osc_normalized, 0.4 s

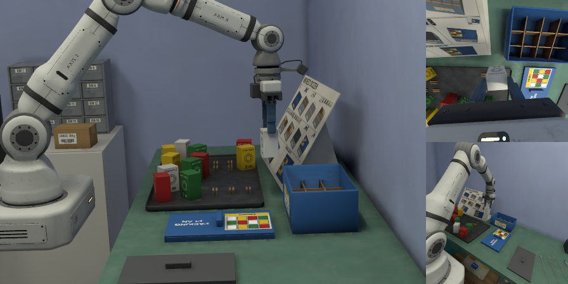R 643 132 191, 0 -4 -100, 15 -99 4, 45. Base. Camera 572 -1500 520, -4 98 -22, 100 4 -4

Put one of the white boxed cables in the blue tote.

[0.333, -0.493, -0.006, -0.034, -0.010, -0.086, 0.36, 0.000, 0.000, 0.000]
